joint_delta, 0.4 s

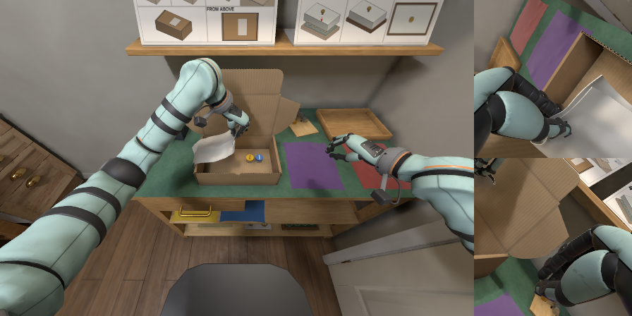R joints 3 60 13 140 71 -61 35, 437 -266 200, 45 21 -86, 78 37 50, 1, tips 12 33 104, 18 46 105, 3 47 105. L joints 69 21 -28 90 101 -116 4, 529 1 185, 21 12 -97, -1 99 13, 0, tips 12 -34 106, 17 -44 106, 5 -43 107. Torso joints 221. Base. Head 0 43. Camera 154 -2 537, 62 0 -79, 0 -100 0

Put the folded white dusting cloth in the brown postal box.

R500500500500500500500499t500501500i500499500m500500500 L509459461459448514495501t503474488i499518492m500510495 B500500500 E499500
